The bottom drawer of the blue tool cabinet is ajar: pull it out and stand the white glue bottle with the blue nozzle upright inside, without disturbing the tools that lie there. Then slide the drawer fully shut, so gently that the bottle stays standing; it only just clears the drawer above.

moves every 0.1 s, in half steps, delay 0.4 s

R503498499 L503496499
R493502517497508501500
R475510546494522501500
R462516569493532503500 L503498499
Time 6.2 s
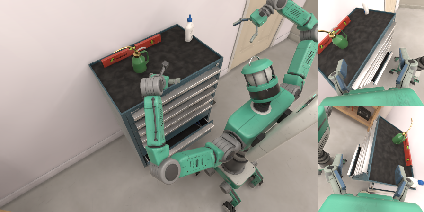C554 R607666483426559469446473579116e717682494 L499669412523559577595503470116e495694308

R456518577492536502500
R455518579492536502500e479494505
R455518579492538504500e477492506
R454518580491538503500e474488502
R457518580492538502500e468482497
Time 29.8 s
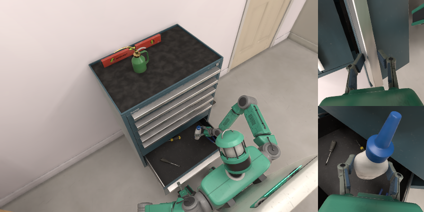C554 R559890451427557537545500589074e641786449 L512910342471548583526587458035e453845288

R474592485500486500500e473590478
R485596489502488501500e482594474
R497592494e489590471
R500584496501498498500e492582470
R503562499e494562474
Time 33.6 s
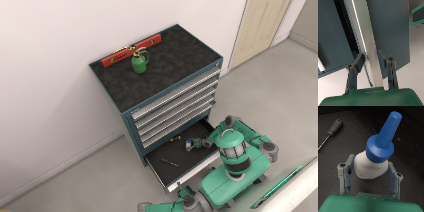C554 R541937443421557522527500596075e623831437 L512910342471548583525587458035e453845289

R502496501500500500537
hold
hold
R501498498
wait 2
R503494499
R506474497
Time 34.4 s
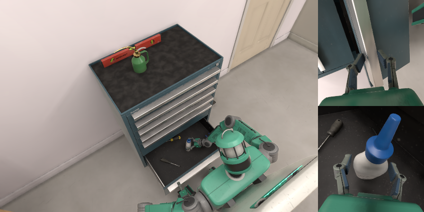C554 R541936443421557522527500596102e623830437 L512910342471548583525587458035e453845289

R514448496
R519426495
R526412494
R533406491
R536404488e533416528
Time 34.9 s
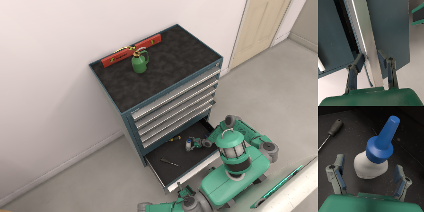C554 R541935443421558522527500596112e623829438 L512910342471548583525587458035e453845289

R539406488e536418522
R542408487e539420517
R546410487e548426513
R551414487e552426509 Le500500500
R549422486e553432504
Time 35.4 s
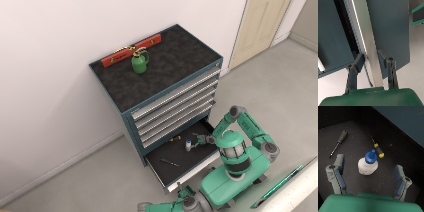C554 R549912441421558522527500596112e631808446 L512910342471548583525587458035e453845289

R544430488e544442499
R528458491
R509482496
hold
hold
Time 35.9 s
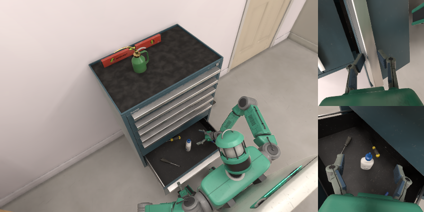C554 R562890438421558522527500596112e643787449 L512910342471548583524587458035e453846289

hold
hold
R502498501
hold
R502498501
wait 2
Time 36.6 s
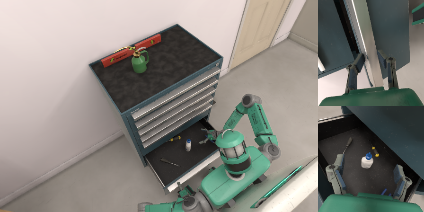C554 R565884436421558522527500596112e647782449 L512910342471548583524587458035e453845289

L495498509
L489498519
L480498532
L475498541
L469498551
L463498557
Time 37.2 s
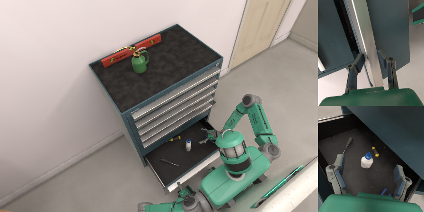C554 R565885437421558522527500596112e648783449 L512910342471548583524587458035e453845289

L459498564
L457498568
L456498570e487476518
L456498570
L457498568
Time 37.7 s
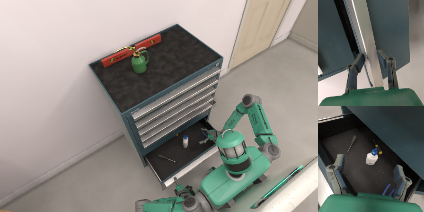C554 R565885437421558522527500596112e647783449 L505910354471548583524587458034e450840293

L458498566
L458498566
L457498568
L457498568
L457498568e502490524
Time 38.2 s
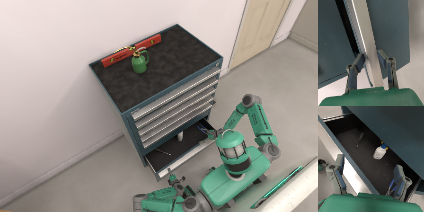C554 R565885437421558522527500596112e648783449 L492910372471548583524587458034e447833299

L458498566
L459500564
L462500559
L466500552
L474500543
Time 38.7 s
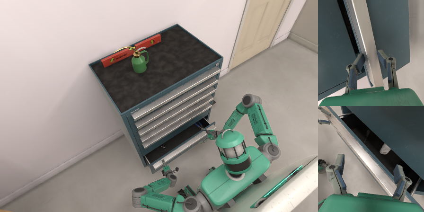C554 R565885437421558522527500596112e648782449 L480910391471548583524587458034e447828307

L479500534
L485500523
L491500516
L497500505
hold
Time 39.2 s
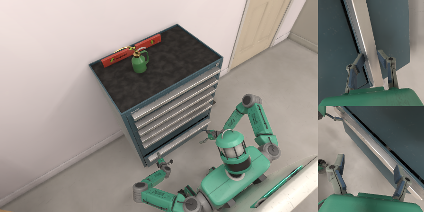C554 R565885437421558522527500596112e648782449 L470910407471548583524588458034e448826314

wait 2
L500500500
L498500503
L496500507
L495500509
L493500512
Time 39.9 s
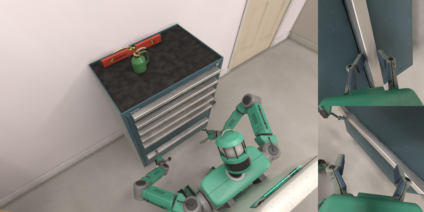C554 R565885437421558522527500596112e648782449 L467910412471548583524588458034e449825316

L500498500500500500500
hold
hold
hold
hold
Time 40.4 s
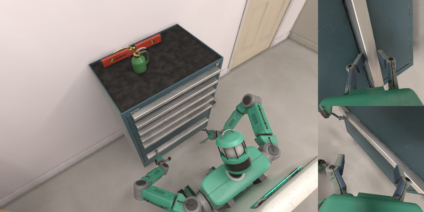C554 R565884437421558522527500596112e648782449 L467910413471548583524588458034e449825317

hold
L500496500
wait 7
L501496498500500500515
hold
hold
hold
hold
L500498500
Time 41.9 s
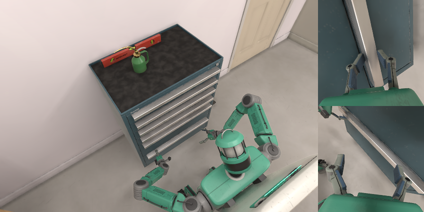C554 R565885437421558522527500596112e648782449 L467910413471548583524588458034e449825317

L501496498
L507488479499500497500
L515476458499500497540
L521462438500500500540
L527456428502500501540
L525456427500500500540
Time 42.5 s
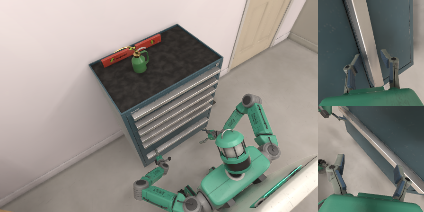C554 R565885437421558522527500596112e648782449 L467910413471548583524588458050e449825317

L521462438500500500540
L513476464500500500529
L506490485
hold
hold
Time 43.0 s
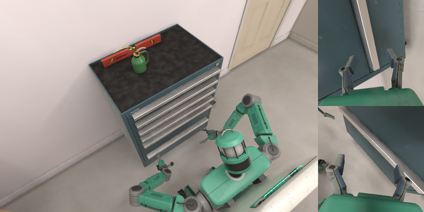C554 R565885437421558522527500596112e648783449 L472901397471548583525587458087e443820306

hold
hold
hold
hold
L502498501
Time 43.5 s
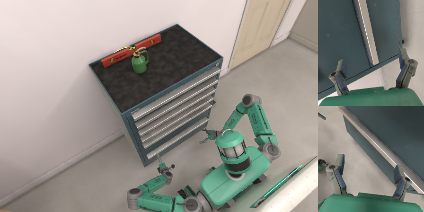C554 R565885437421558522527500596112e648783449 L474898392471548583525587458116e442818303

hold
L503498499
hold
hold
hold
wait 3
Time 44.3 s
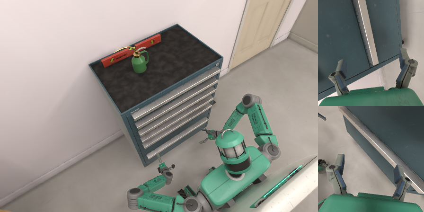C554 R565885437421558522527500596112e648782449 L474898392471548583525587458116e442818303

hold
hold
hold
hold
hold
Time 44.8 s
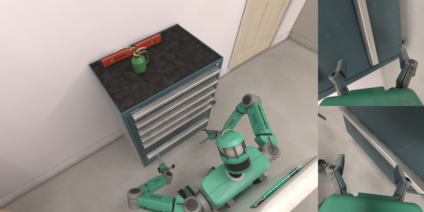C554 R565885437421558522527500596112e648782449 L474898392471548583525587458116e442818303

done
